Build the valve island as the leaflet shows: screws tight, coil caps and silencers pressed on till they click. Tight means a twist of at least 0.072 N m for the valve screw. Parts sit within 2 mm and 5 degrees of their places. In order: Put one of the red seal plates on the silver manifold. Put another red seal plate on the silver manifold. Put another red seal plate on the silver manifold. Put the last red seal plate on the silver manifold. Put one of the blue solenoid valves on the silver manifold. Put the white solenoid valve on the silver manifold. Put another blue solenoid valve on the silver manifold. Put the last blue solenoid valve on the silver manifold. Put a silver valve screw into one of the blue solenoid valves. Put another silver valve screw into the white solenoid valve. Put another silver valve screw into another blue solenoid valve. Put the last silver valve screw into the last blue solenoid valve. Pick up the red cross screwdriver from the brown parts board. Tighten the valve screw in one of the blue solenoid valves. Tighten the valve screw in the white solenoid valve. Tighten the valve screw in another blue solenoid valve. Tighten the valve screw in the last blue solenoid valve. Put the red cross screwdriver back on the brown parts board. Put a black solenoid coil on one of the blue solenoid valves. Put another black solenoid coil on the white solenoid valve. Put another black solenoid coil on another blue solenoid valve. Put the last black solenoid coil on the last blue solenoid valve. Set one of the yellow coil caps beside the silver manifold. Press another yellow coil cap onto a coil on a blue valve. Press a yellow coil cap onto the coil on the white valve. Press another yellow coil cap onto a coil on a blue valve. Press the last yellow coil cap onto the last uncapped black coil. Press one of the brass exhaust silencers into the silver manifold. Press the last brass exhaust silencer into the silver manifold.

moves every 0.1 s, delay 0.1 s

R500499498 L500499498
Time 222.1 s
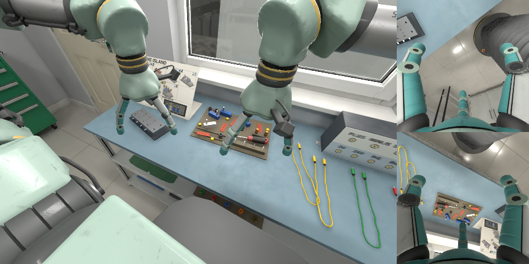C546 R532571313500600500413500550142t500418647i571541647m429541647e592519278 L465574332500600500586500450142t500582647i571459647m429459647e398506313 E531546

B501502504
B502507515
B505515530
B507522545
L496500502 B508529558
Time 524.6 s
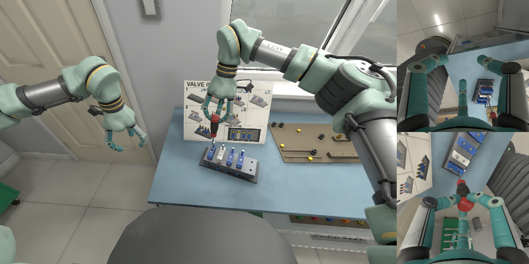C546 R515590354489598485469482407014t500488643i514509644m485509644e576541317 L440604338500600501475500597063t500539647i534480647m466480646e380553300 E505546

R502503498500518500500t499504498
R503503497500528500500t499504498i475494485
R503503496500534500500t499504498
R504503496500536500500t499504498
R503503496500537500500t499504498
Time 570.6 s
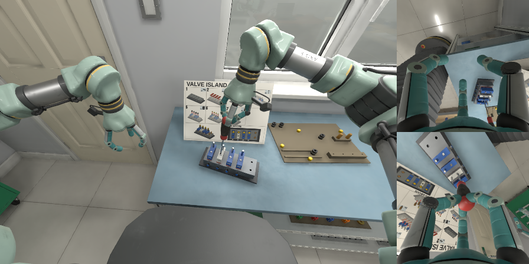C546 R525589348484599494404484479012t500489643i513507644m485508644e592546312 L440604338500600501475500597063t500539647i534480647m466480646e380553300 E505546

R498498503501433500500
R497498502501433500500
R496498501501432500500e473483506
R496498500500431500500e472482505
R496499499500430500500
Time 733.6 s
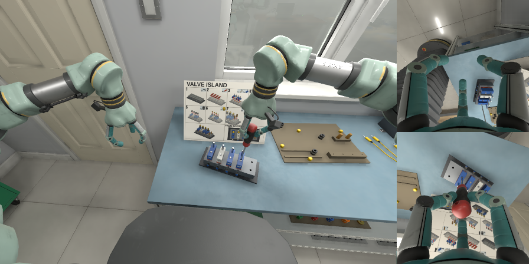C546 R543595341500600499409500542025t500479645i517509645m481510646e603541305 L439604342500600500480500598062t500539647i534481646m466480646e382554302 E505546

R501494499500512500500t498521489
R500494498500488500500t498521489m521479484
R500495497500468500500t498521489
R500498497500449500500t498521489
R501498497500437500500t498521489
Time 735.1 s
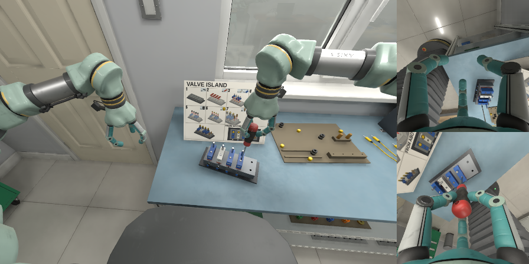C546 R544594340501600501523501403025t500479645i517509645m481509646e604530302 L439604342500600500480500598062t500539647i534481646m466480646e382554302 E505546

R502498501500430500500t498521489
R501498501501430500500t498521489
R500499501500430500500t498521489
R500499501500429500500t498521489
R499499501500429500500t498521489
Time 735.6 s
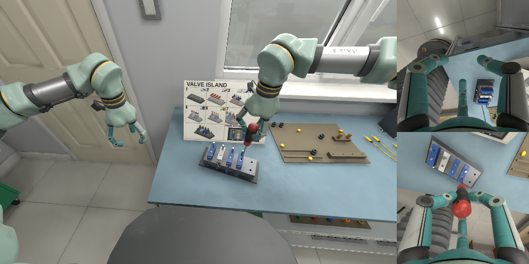C546 R545594341500600501597500477025t500479645i517509645m481509646e603527301 L439604342500600500480500598062t500539647i534481646m466480646e382554302 E505546

R499498500501430500500t498521489
R499498500501430500500t498521489
R499498499500432500500t498521489
R499499499500443500500t498521489
R499499499500457500500t498521489
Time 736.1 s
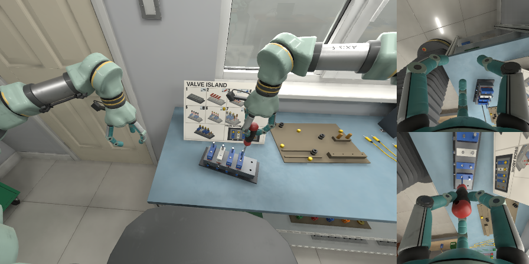C546 R544594342499600500566501575025t500479645i517509645m481509646e602524301 L439604342500600500480500598062t500539647i534481646m466480646e382554302 E505546

R499499499500476500500t498521489
Rt498521489
R500499498500498500500t498521489
R501498499t498521489m521480485
Rt498521489
Rt498521489
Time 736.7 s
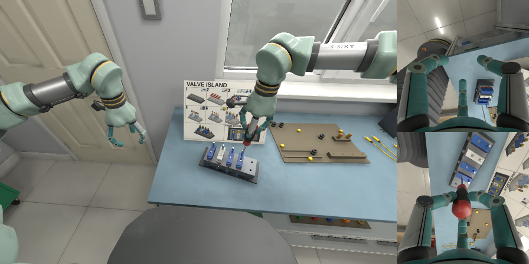C546 R543594342498600500541501591025t500479645i517509645m481510646e601523301 L439604342500600500480500598062t500539647i534481646m466480646e382554302 E505546

Rt498521489m521479484
Rt498521489
R501499498t498521489
Rt498521489
R501502498t498521489
R501504499500501500500t498521489
R501504499500511500500t498521489
R501502499500524500500t498521489
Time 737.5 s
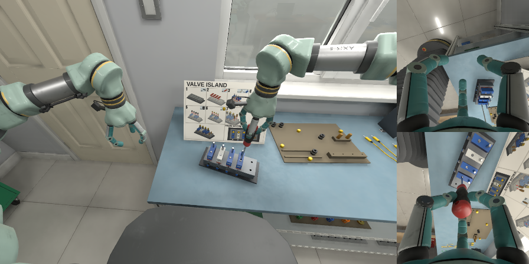C546 R544595342498600500542501591025t500479645i517509645m481509646e602524301 L439604342500600500480500598062t500539647i534481646m466480646e382554302 E505546

R502500498500543500500t498521489m521480485
R503500498500558500500t498521489
R503500497500567500500t498521489
R503500497500570500500t498521489i488493494
R502500496500570500500t498521489
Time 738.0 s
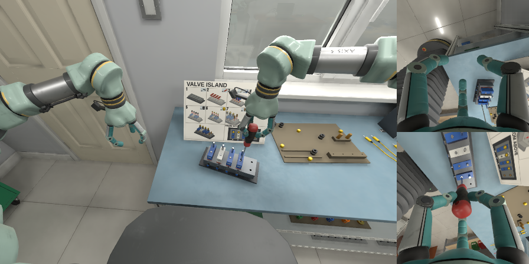C546 R544595341499600501594501535025t500479645i517509645m481510646e603526301 L439604342500600500480500598062t500539647i534481646m466480646e382554302 E505546

R502500496500571500500t498521489
R501500496500571500500t498521489i489492494
R501500496500571500500t498521489
R500500496500570500500t498521489
R500500496500570500500t498521489
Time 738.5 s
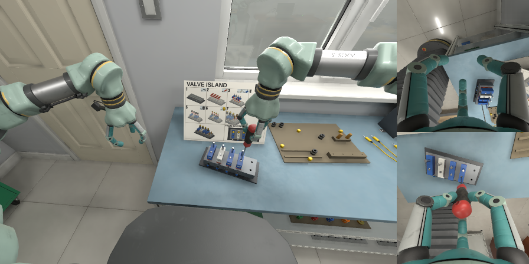C546 R545595340500600501573500432025t500479645i517509645m481510646e604529302 L439604342500600500480500598062t500539647i534481646m466480646e382554302 E505546

R499500497500570500500t498521489
R498500497500571500500t498521490
R498500498500571500500t498521490
R498500498500571500500t498521489
R498500499500570500500t498521489
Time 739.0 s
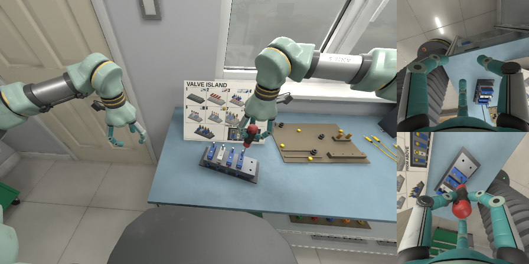C546 R544595340501600500471501404025t500479645i517509645m481510646e604533303 L439604342500600500480500598062t500539647i534481646m466480646e382554302 E505546

R498500499500570500500t498521489
R498500500500570500500t498521489
R499500500500571500500t498521489
R499500501500571500500t498521489
R499500501500569501500t498521489
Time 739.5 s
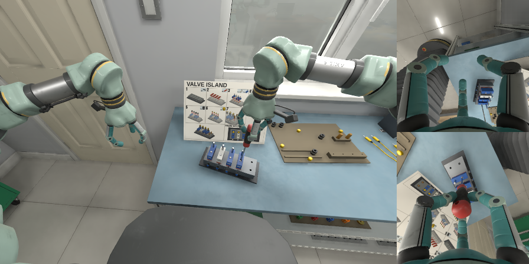C546 R543595340501600499401501483025t500479645i517509645m481510646e604539305 L439604342500600500480500598062t500539647i534481646m466480646e382554302 E505546

R500500501500562501500t498521489
R500500500500551500500t498521489
R501500500500532500500t498521489
R500500499500515500500t498521489
Rt498521489
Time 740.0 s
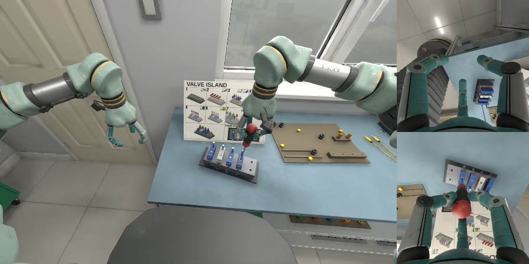C546 R543595341500600499419501559025t500479645i517509645m481510646e603544306 L439604342500600500480500598062t500539647i534481646m466480646e382554302 E505546

Rt498521489
Rt498521489
Rt498521489
R501497499t498521489
R501494499500496500500t498521489
R501494499500483500500t498521489
R501495498500467500500t498521489
R501497497500449500500t498521489m521479484
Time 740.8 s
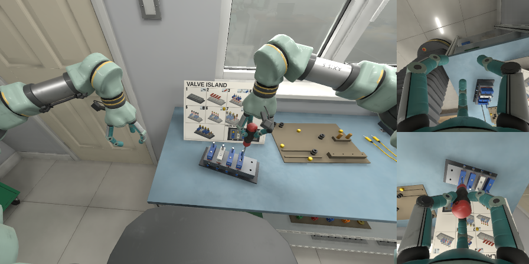C546 R543594340500600499416501555025t500479645i517509645m481510646e603543306 L439604342500600500480500598062t500539647i534481646m466480646e382554302 E505546

R501498496500438500500t498521489
R502498496500432500500t498521489
R502499497500430500500t498521489
R503499498500430500500t498521489
R503499498500430500500t498521489
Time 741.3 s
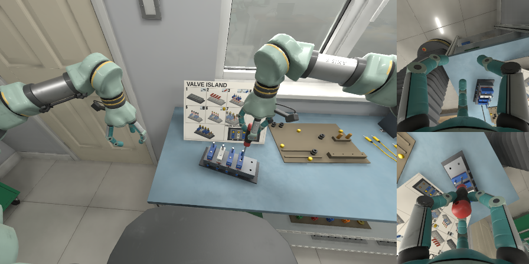C546 R543594340501600499406500465025t500479645i517509645m481509646e604537304 L439604342500600500480500598062t500539647i534481646m466480646e382554302 E505546

R503498498500430500500t498521489
R503498499501429500500t498521489
R503498500501429500500t498521489
R503498500501429500500t498521489
R502498501500430500500t498521489
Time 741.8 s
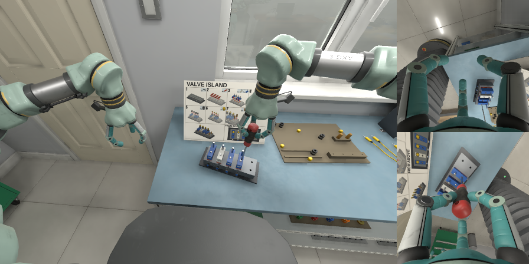C546 R544594340501600500489501401025t500479645i517509645m481509646e604532303 L439604342500600500480500598062t500539647i534481646m466480646e382554302 E505546

R502499501500430500500t498521489
R501499501500430500500t498521489
R500499501500429500500t498521489
R500498501501429500500t498521489
R499498501501429500500t498521489
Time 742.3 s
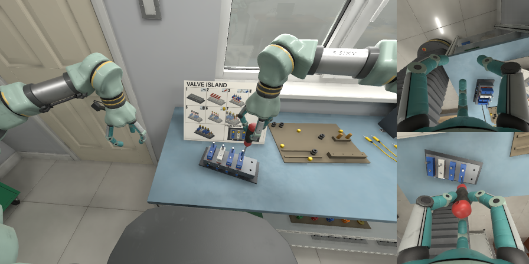C546 R545594341500600501578500437025t500479645i517509645m481509646e604528302 L439604342500600500480500598062t500539647i534481646m466480646e382554302 E505546

R499498501501430500500t498521489
R499498501500430500500t498521489
R499499500500430500500t498521489
R498499499500432500500t498521489
R498499499500443500500t498521489
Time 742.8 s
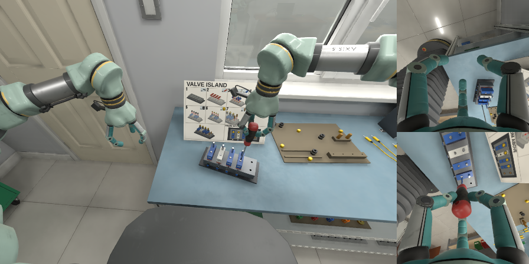C546 R544594342499600500586501551025t500479645i517509645m481509646e603525301 L439604342500600500480500598062t500539647i534481646m466480646e382554302 E505546

R499498499500457500500t498521489
R500498499500476500500t498521489
Rt498521489
Rt498521489
Rt498521489m521480484
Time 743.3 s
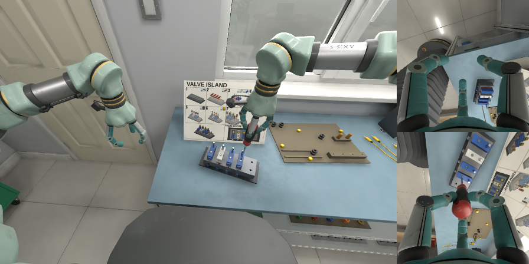C546 R544594342499600499541501591025t500479645i517509645m481509646e601524301 L439604342500600500480500598062t500539647i534481646m466480646e382554302 E505546

R500499498500500500500t498521489
Rt498521489
Rt498521489
R501499499t498521489
R501502498501500500500t498521489
R501504498501502500500t498521489
R501504498501511499500t498521489
R501501498501523500500t498521489
R501500498500540500500t498521489
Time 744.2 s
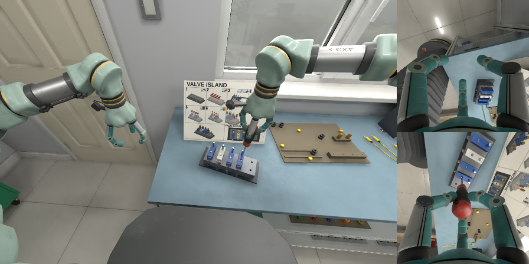C546 R544595342499600500544500590025t500479645i517509645m481510646e602524302 L439604342500600500480500598062t500539647i534481646m466480646e382554302 E505546

R502500499500553500500t498521490i489491494m521480485
R502500499500561500500t498521490
R502500498500563500500t498521489
R502500497500564500500t498521489i489492494m522479484
R502500497500564500500t498521489
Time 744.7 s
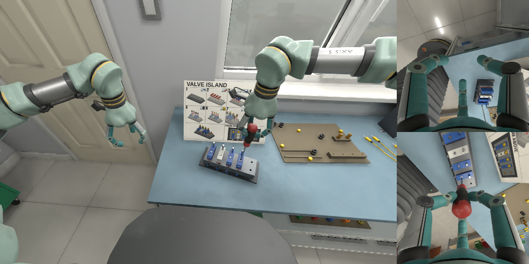C546 R544595341500600501595500532025t500479645i517509645m481510646e602526302 L439604342500600500480500598062t500539647i534481646m466480646e382554302 E505546

R502500497500564500500t498521489m521480484
R502500497500562500500t498521489
R502500497500557500500t498521489
R501500497500549500500t498521489
R501500498500532500500t498521489
